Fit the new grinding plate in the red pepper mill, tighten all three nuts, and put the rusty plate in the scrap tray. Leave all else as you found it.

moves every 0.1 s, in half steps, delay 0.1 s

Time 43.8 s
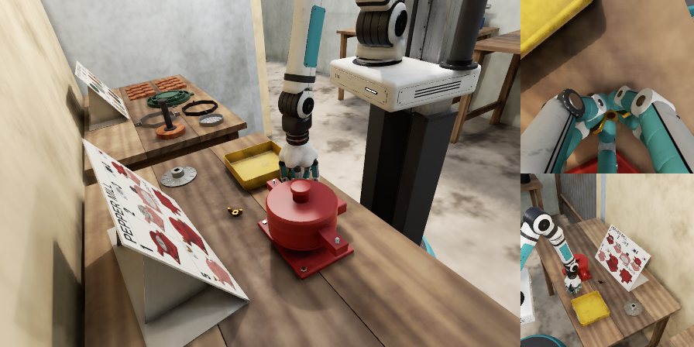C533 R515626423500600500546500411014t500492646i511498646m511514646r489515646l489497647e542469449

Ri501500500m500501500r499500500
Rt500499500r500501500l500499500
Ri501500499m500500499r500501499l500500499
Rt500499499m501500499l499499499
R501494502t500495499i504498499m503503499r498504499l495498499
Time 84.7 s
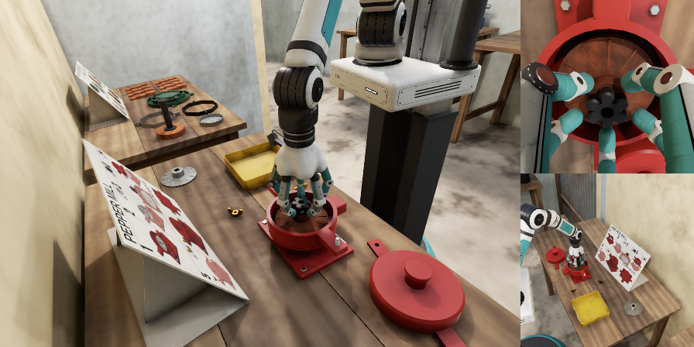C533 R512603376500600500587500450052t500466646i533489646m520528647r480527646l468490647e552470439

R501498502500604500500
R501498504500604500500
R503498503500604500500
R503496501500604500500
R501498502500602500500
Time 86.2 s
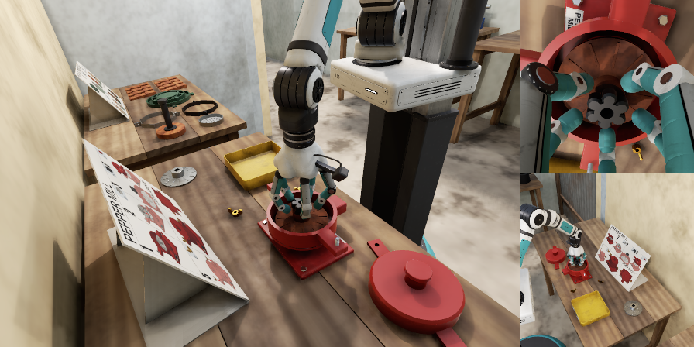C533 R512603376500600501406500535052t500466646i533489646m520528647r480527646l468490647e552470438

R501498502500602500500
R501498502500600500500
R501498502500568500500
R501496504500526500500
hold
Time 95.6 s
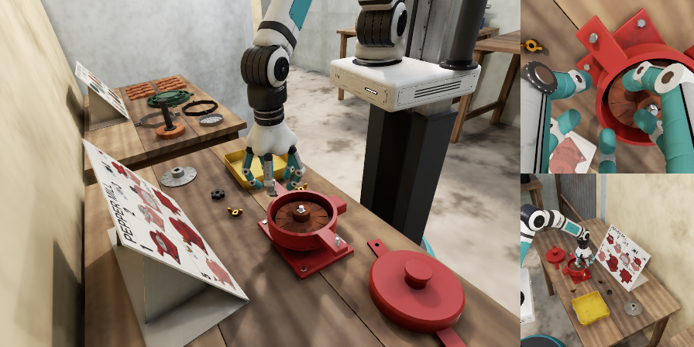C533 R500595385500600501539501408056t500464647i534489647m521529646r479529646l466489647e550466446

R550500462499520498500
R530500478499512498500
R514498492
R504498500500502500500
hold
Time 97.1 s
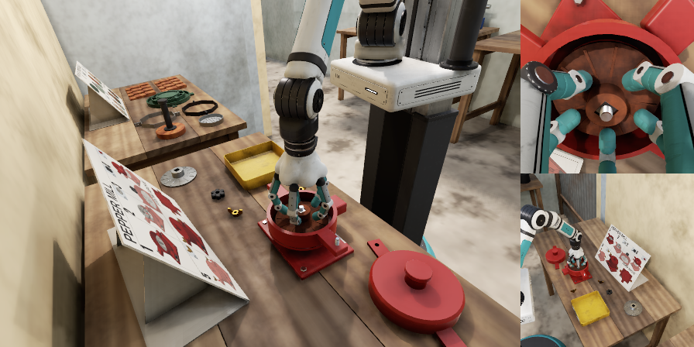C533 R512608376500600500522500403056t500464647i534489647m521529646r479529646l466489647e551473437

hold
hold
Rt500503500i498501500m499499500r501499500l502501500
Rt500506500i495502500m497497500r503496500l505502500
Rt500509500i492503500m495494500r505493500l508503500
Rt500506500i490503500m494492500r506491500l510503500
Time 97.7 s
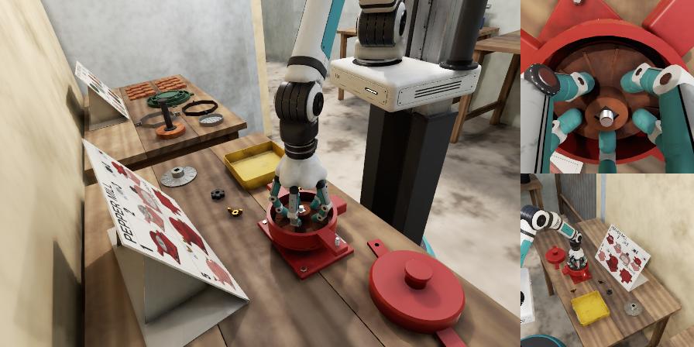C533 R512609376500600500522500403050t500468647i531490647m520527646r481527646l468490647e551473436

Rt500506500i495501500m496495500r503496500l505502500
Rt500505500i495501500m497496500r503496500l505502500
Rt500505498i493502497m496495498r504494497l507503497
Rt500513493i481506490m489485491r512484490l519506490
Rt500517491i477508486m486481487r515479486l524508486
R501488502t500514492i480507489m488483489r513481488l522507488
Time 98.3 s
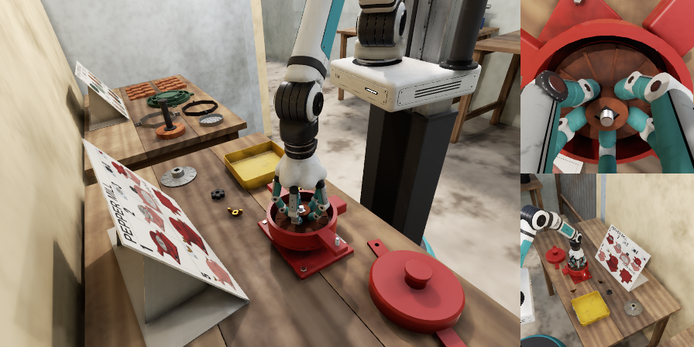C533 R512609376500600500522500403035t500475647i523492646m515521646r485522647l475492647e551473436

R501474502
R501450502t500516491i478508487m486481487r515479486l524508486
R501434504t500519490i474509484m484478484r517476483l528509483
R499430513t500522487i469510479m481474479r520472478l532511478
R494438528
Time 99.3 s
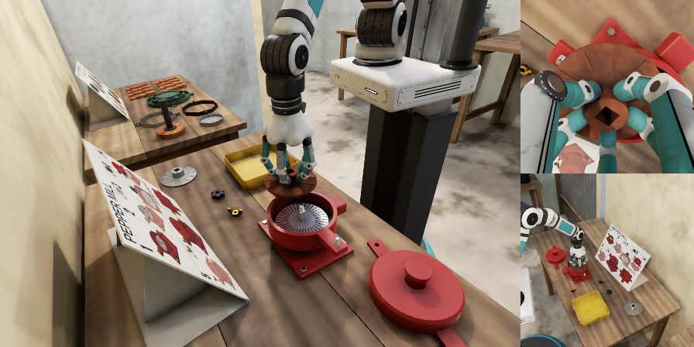C533 R507592393500600500522500403033t500476646i522492646m515520646r486521646l476493646e554460452

R470496606
R470500606
R470504606
R468512602t500522487i469512479m480474479r519471478l533510478
R470524599
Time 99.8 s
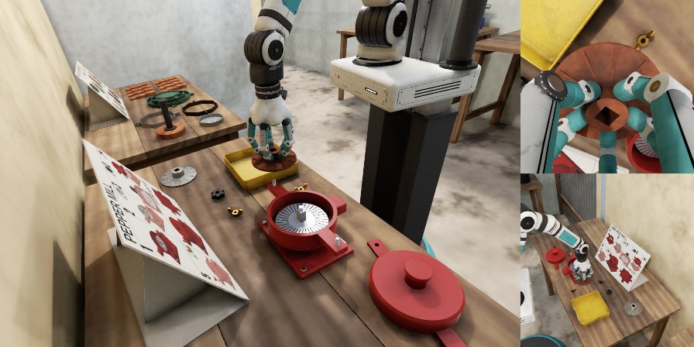C533 R498593422500600499522499403033t500476646i522492646m515520646r486521646l476493646e553456465

R471532599
R473538598
R474538594
R475534587
R482524565
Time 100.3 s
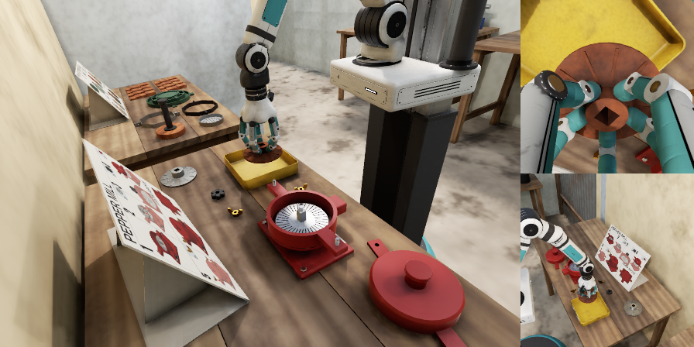C533 R490603448500600499522499403033t500476646i522493646m514520646r485521646l476492646e544458472

R490514540
R496504519
hold
R501494502
hold
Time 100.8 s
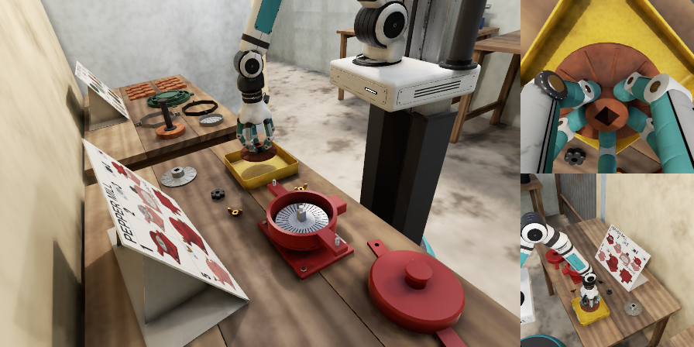C533 R487608458500600500522500403033t500476646i522493646m514520646r485521646l476492646e540460475

hold
R500498500
R499502496
R499512496
R501522497
R502532499
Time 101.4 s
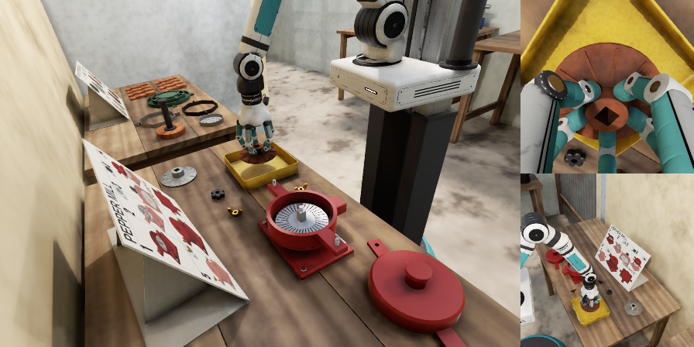C533 R487610457500600500522500403033t500476646i522493646m514520646r485521646l476492646e538461475

R500534500i470512479m480475479l532511478
R501532502
R503528503
R503520503
R501510502
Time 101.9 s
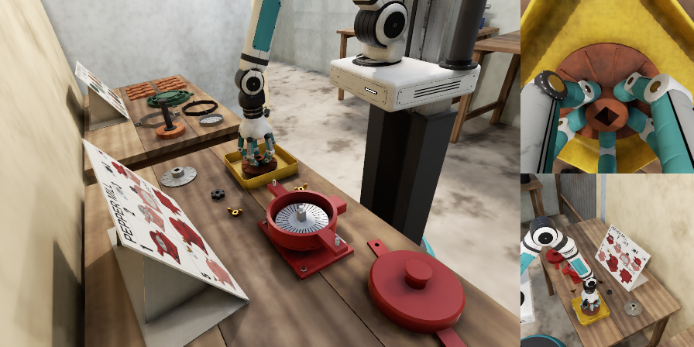C533 R487620457500600500522500403033t500476646i522493646m514520646r485521646l476492646e531467472

R501502502
hold
hold
R501498502t500517491i477509486m484480485r516478484l525509485
R501498502500502500500t500506497i491503496m494493496r506492496l509503496
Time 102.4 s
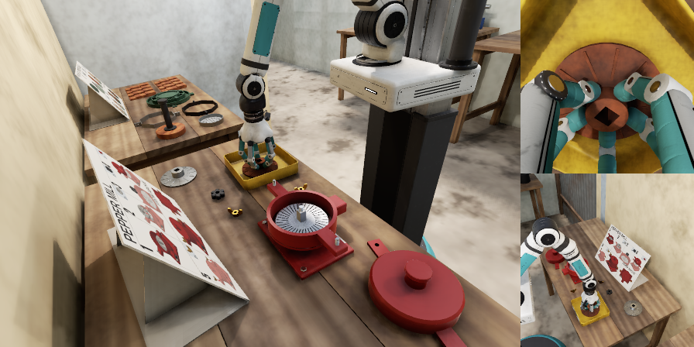C533 R487623457500600500522500403033t500476646i522493646m514520646r485521646l476492646e529468471

Rt500499500i500500501m500500501r500500501l500500501
Ri501500500m500501500r499500500l499500500
hold
R501498502t500500499i500500499m500500499r500500499l500500499
R501490502t500497499i502500499m501502499r499502499l498499499
R501478502t500492499i508498499m504506499r496505499l493498499
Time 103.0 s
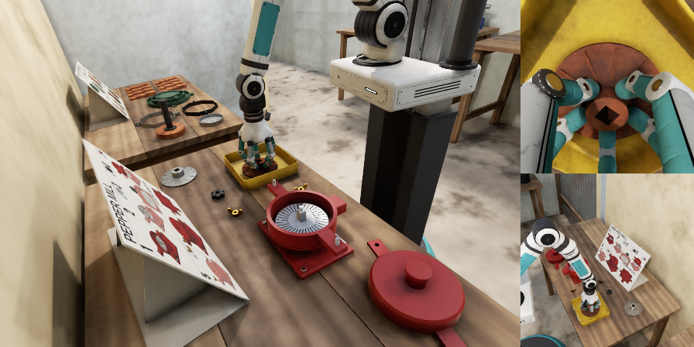C533 R487622457500600500522500402038t500474646i525492647m516522646r484523647l474492647e529468471

R499462503500502500500t500490501i511497500m506508500r495507500l492497500
R492452501500504500500t500493501i508497500m505506500r496505500
R468456501500510500500t500497501i504498501m502503501
R442468501500518500500
R419484501500526500500
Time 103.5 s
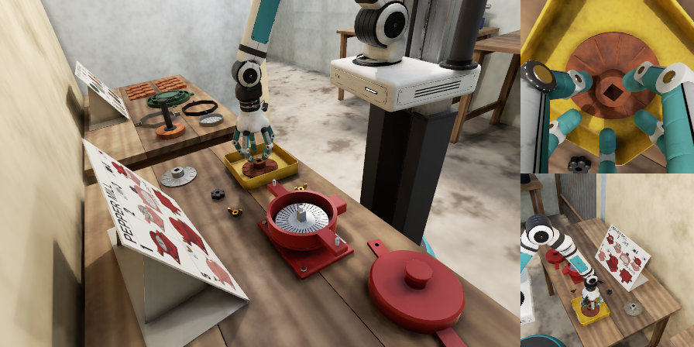C533 R483613457500600500518500402056t500464646i535489646m521529646r479529646l466489646e534463474

R404496500500532500500i499500500
R397498499500534500500
R397498499500534500500
R397498501500534500500
R397498499499536503500
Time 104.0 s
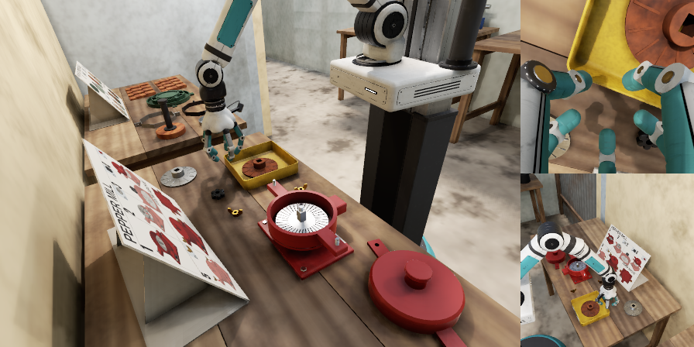C533 R457611456501600500488501401056t500464646i534489647m521530646r479529646l466489646e523473474

R397500499499536503500
R399500498501534502500
R403500499501532502500
R412500499499528503500
R434500502498522501500
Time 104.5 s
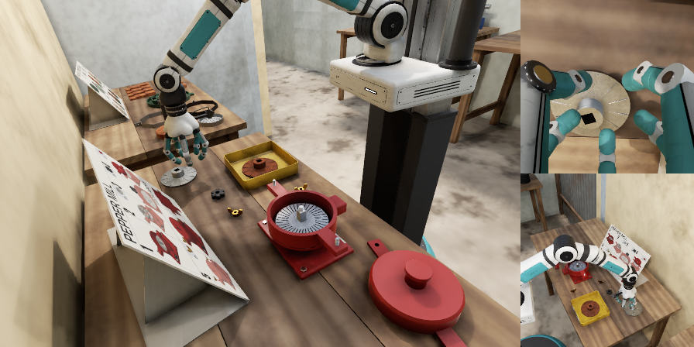C533 R429611456501600501457501410056t500464646i534489647m521530646r479529646l466489646e510490474

R460500500500514500500
R483498500501506502500
hold
R501496502499500503500
hold
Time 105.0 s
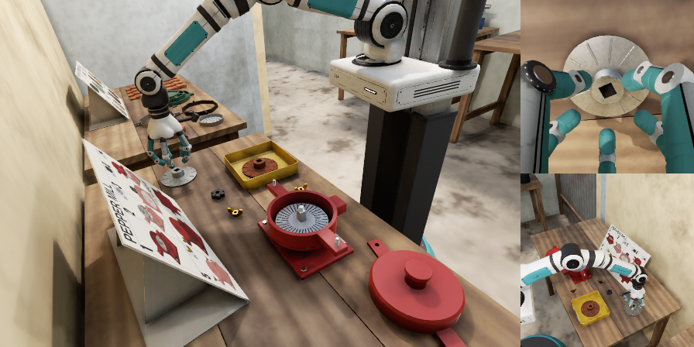C533 R418612456501600500446501416056t500464646i534489647m521530646r479529646l466489646e506500474

R503500501
R502504499
R502510499
R502522499
R501534502
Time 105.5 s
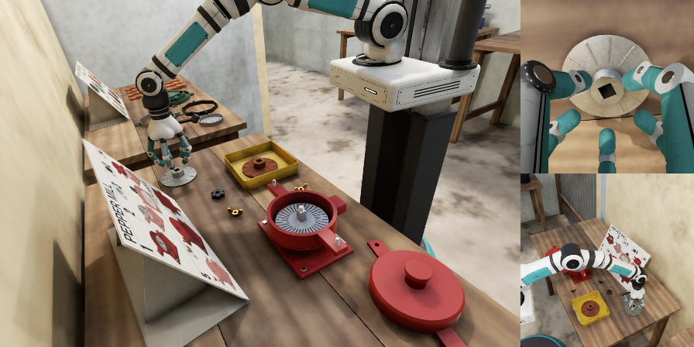C533 R418613456500600500446500416056t500464646i534489647m521530646r479529646l466489646e505500474

R501538502
R501534502
R503526501
R503516501
hold
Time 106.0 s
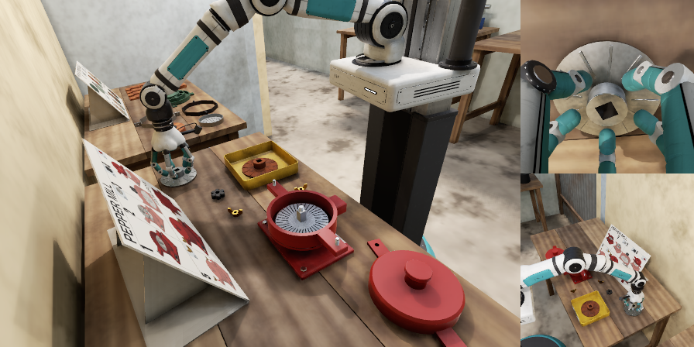C533 R418622455500600500446500416056t500464646i534489647m521530646r479529646l466489646e503506473

hold
hold
Rt500503500i497501500m499497500r501498500l503501500
Rt500506500i493502500m497494500r503495500l506502500
Rt500509500i491503500m495492500r505493500l509503500
Rt500510500i490503500m494491500r507491500l510504500
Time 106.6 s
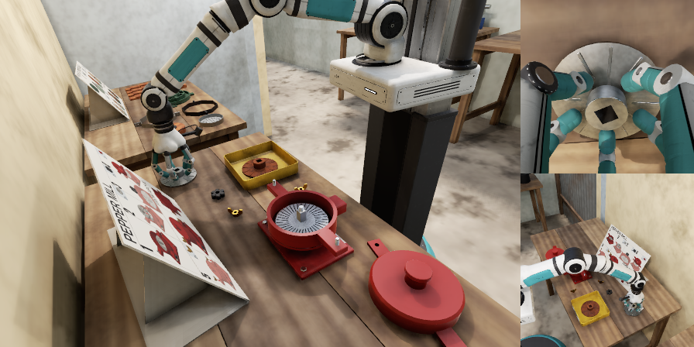C533 R418623455500600500446500416051t500467646i532490647m520527647r480527646l468489646e503507473

Rt500504499i494502498m496495498r503496499l506502498
Rt500513494i481506490m488484490r511485491l519506490
Rt500523486i468511478m480473478r519474479l532510478
Ri470510480m481475480r518475481l531510480
R501490502t500520489i473509482m483477483r517477483l528509482
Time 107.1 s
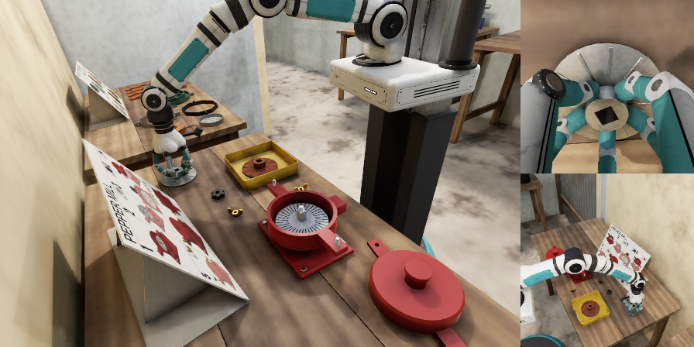C533 R418624455500600500446500416034t500475645i523492645m515520645r485521645l476492645e503507473

R501480502i473508483
R502464499t500521489i471509481m482476482r518476482l530510481
R507446495500498500500t500524486i467510477m480473478r520473478l534511477
R520436486500492500500t500526483i464511473m478470473r522470474l537512472
R540442470500484500500t500527482i463512471m477469472r522468472l538512471
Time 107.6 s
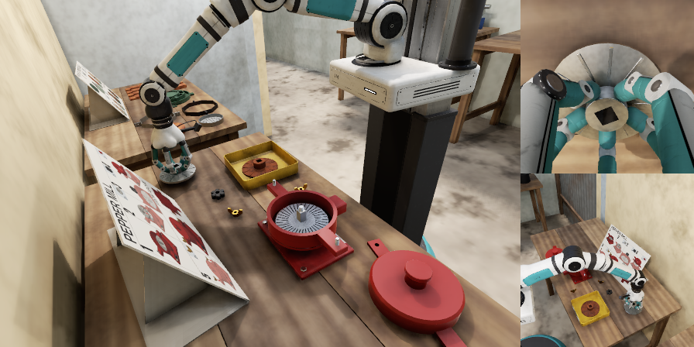C533 R418618455500600500447500415033t500476645i523493645m515520645r485521645l476492645e505502473

R558452454500478500500
R571462441500472500500
R580466435500470500500
R582468434500470500500
R581468437499468498500
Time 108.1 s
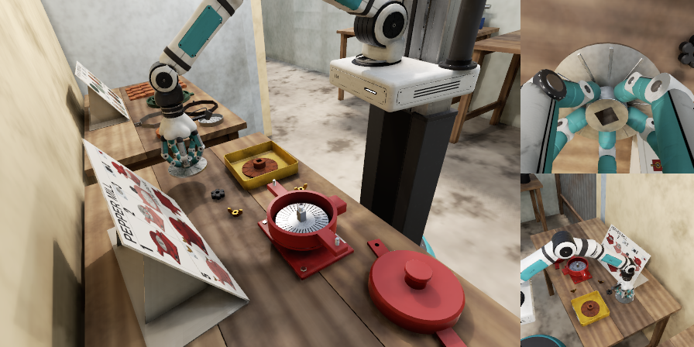C533 R434607441500600500467500406033t500476645i523493645m514520645r485520645l476493645e515486467

R581468437499468498500
R580468435499468498500
R580468435500468500500
R581468437500470500500
R581468437499470498500i463510472
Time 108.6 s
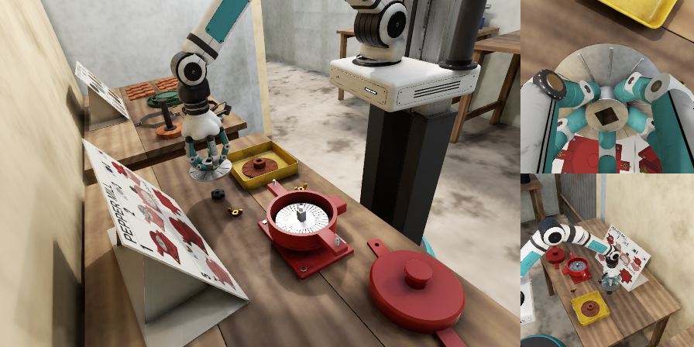C533 R456599423500600500497500400033t500476645i523493645m514520645r485520645l476493645e528474460

R581468437499468498500
R582472434499468498500
R582476434499470498500
R582482434500470500500
R582488434500468500500
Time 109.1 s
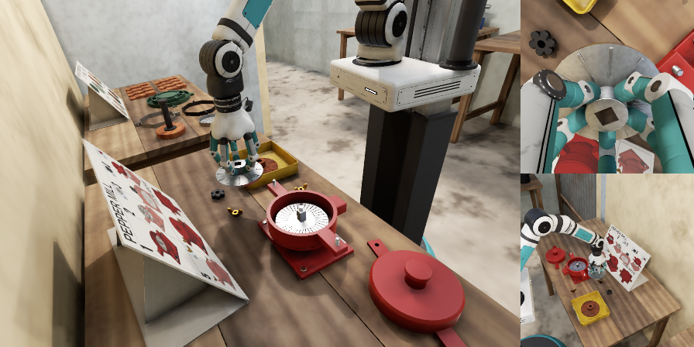C533 R479593404500600501526500403033t500476645i522493645m514519645r485520645l476492645e541467454

R582490434497468499500
R585492436497470499500
R584494434500470500500
R575498439500472500500
R564504450499476498500
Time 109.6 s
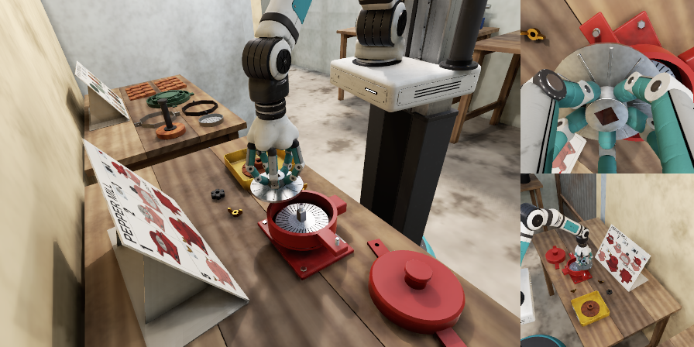C533 R501592385500600501553501416033t500476645i522493645m514519645r485520645l476492645e551465447

R545510466497482499500
R524512484
R509506496500498500500
hold
hold
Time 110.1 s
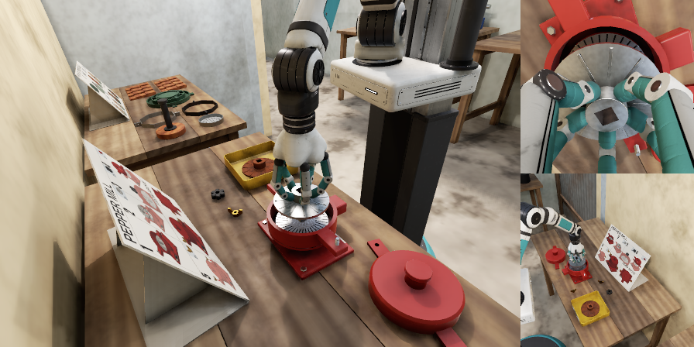C533 R512596376500600500565500424033t500476645i522493645m514519645r485520645l476492645e554467442

R501494504
hold
R501496504
R501500502
R501506502
R501514504
R501518504498498501500
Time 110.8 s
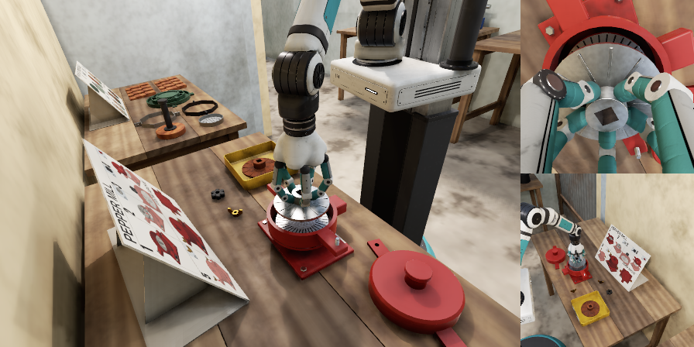C533 R512597376500600501564500424033t500476645i522493645m514519645r485520645l476492645e554468441

R501520504
R501516502
R501508502
R501500502
hold
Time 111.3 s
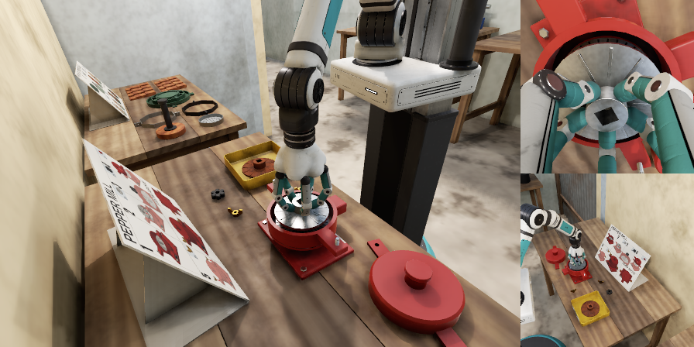C533 R512603376500600500565500424033t500476645i522493645m514519645r485520645l476492645e552470439

hold
hold
R501496502
R501500502
R501508502
R501512504i463510472m476470472l538511470
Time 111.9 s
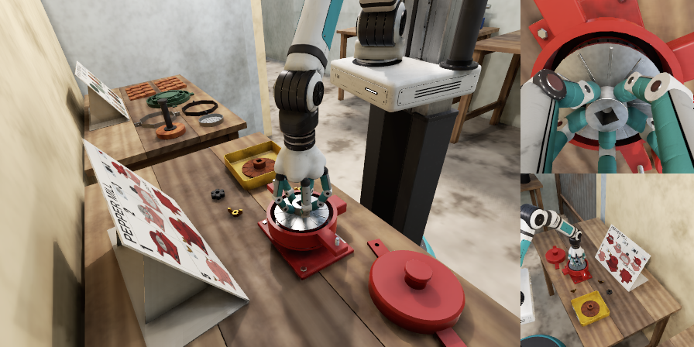C533 R512605376500600500565500424033t500476645i522493645m514519645r485520645l476492645e552471438

R501514504
R501512502
R501506502
R501502502
hold
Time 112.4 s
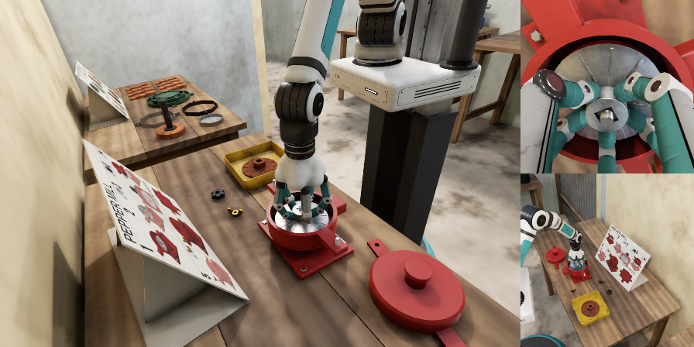C533 R512609376500600500565500424033t500476645i522493645m514520645r485520645l476492645e551473436

hold
R501500502500502500500t500515493i479505489m487483489r512482489l522507488
Rt500499500i499500500m500499500r500499500l501500500
Ri501500500m500501500r499500500l499500500
hold
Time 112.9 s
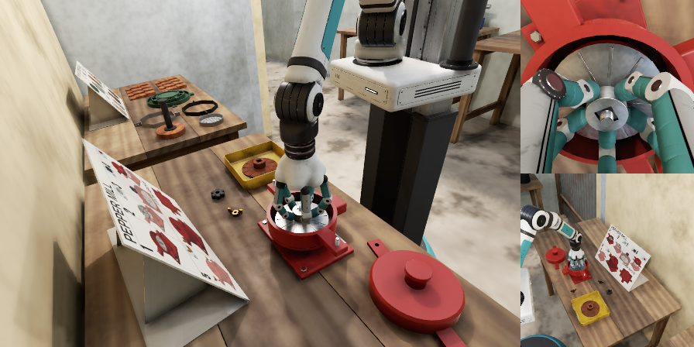C533 R512609376500600500564500424035t500474645i524492646m515520646r484521645l475492646e550473436

R501502504t500500499m500500499r500500499l500500499
R501500504i500500499m500500499
R501490504t500495500i504498500m502504500r497504500l496498500
R501476504t500491501i509497500m505508501r495507501l492497501
R501456504t500491501i509497501m505508501r495507501l492497501
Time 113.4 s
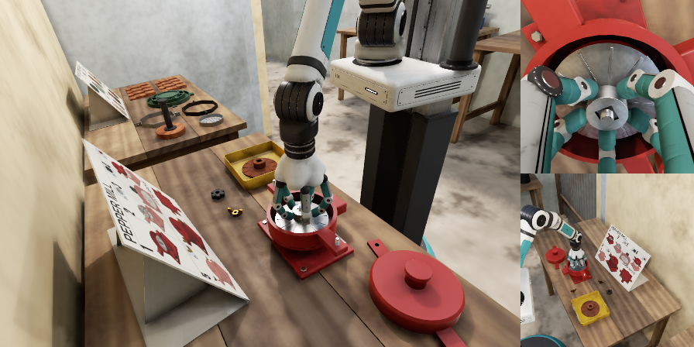C533 R511608376500600500564500424042t500471645i527491645m517523645r482524645l472491645e551473436

R500444504t500495501i506498501m503504501r497504501l495499501
R487446516500494500500
R470456529500484500500
R447472546500474500500
R429488561502466499500
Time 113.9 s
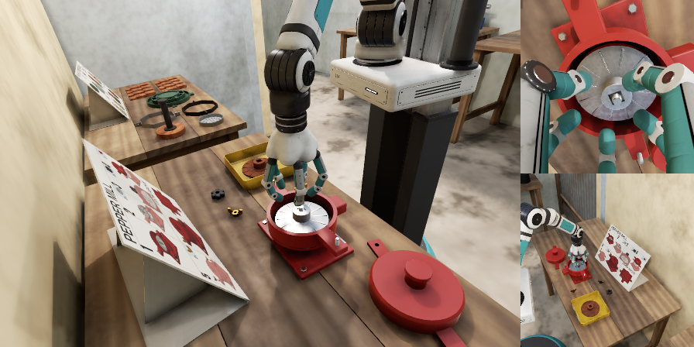C533 R507596380500600500571500429055t500464646i534489646m521529646r479529646l466489646e552467443

R421496569502462499500
R419500569500460500500
R419504569500460500500
R420508571500460500500
R423520568501458502500
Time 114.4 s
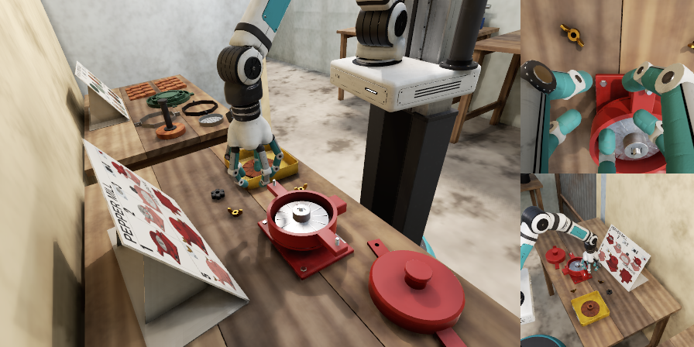C533 R485596399501600500591499460055t500464646i534489646m521529646r479529646l466489647e543467450

R426532565501458502500
R428544564501460502500
R429550561499460503500
R434550557498462501500
R439546553500466500500
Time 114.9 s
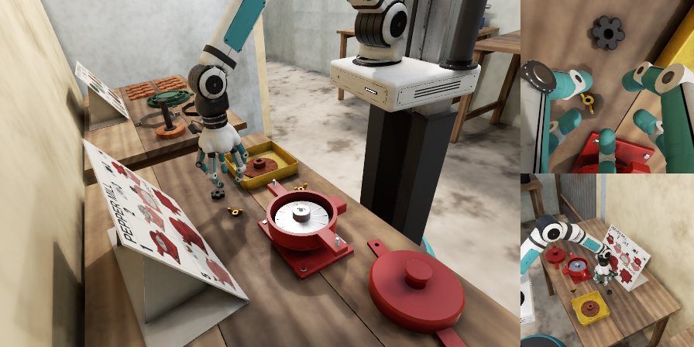C533 R464607416501600500600499498055t500464646i534489646m521529646r479529646l466489647e530475455

R454534541501474502500
R472520528501482502500
R488506513
hold
hold
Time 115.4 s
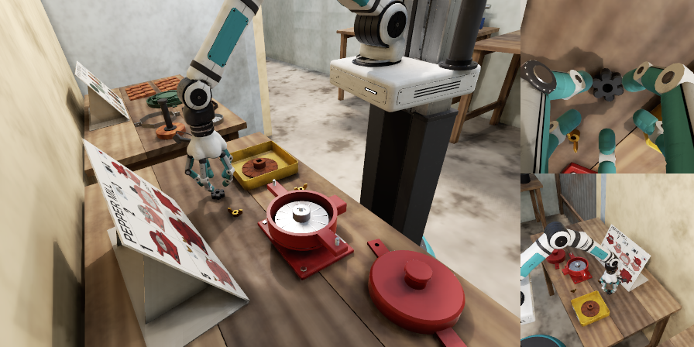C533 R455614424501600500599499515055t500464646i534489646m521529646r479529646l466489647e521482458

hold
R501504504
R501512504
R503524503
R503532501
R501536502
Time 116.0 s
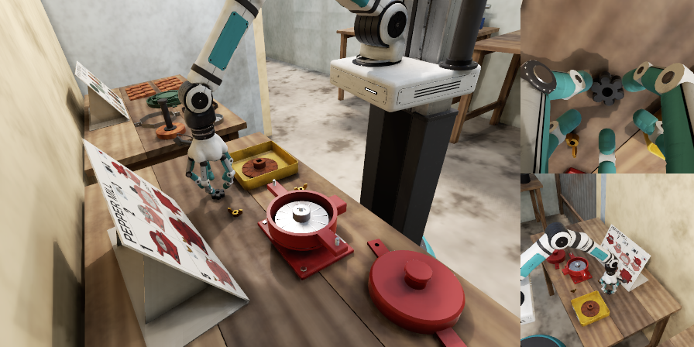C533 R455617424500600500599499515055t500464646i534489646m521529646r479529646l466489647e520484457

R501534502
R501526504
R501516502
hold
hold
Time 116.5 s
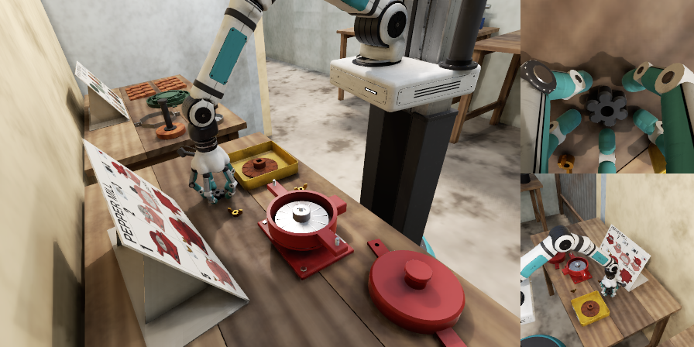C533 R455626424501600500599499515055t500464646i534489646m521529646r479529646l466489647e517489456

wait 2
Rt500503500i497501500m498497500r502498500l503501500
Rt500506500i494502500m496495500r504495500l507502500
Rt500509500i491503500m495492500r506493500l509503500
Rt500509500i494502500m497496500r506492500l505501500
Rt500504500i495501500m497496500r503496500l505501500
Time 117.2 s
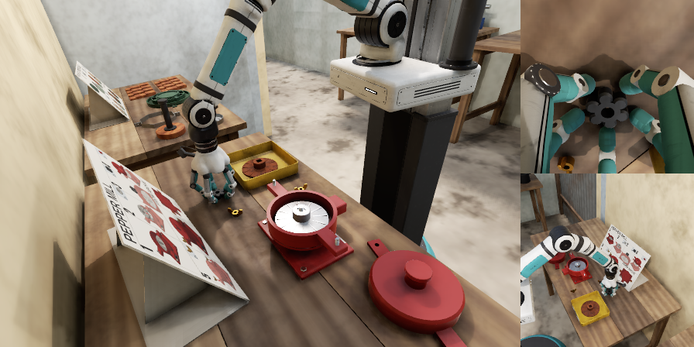C533 R455626424500600500599500515045t500470646i529491647m518525647r482525646l471491647e517489456

Ri498500500m499499500l502500500
Rt500509496i485505493m491487493r509488493l515505493
Rt500519489i472509483m483477483r517477483l527509483
R501494504t500517490i475508485m485479485r515479485l524509485
R501484504t500515492i477508486m486481487r514481487l522509487
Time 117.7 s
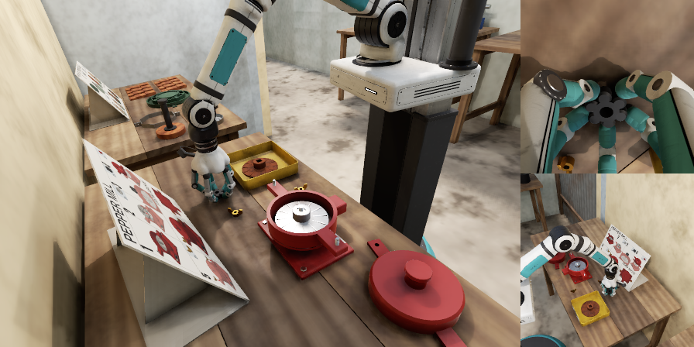C533 R455626424500600500599499515034t500476645i525492646m515521646r485521646l476491646e517489456

R506468498498498501500t500515492i475508486m485479486r515480486l522510487
R515452490498494501500t500516492i474509485m484478485r516479485l524511486
R530442478500490500500t500516491i474509484m484478484l524511485
R547440465500486500500
R559440454500480500500
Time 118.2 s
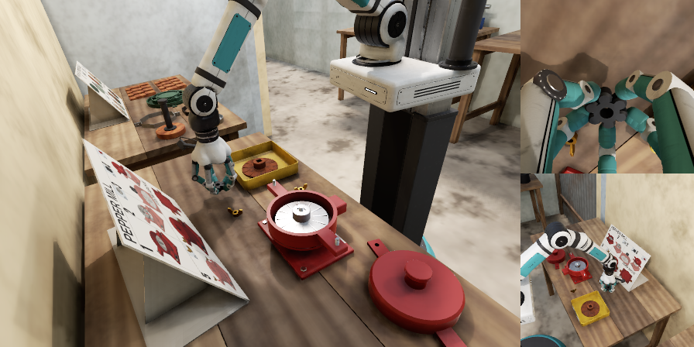C533 R458617421500600500598500519033t500476645i524492646m515521646r485520645l477491645e522482456

R565440447500478500500
R568440444500476500500t500518491i472509483m483476483r517477483l525512484
R568442444499476498500i472509482
R571450445499478498500
R572462442499478498500t500520488i469510479m481473479r519474479l528513480
